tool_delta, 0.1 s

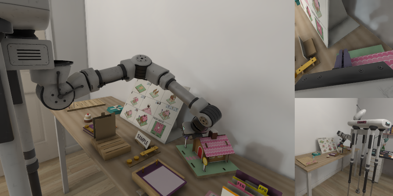R 202 400 747, -16 72 67, 97 0 23, 2. Base. Camera 1301, 1 29 96, 100 -4 0

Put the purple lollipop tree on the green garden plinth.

R497500503500500500498 B500500500
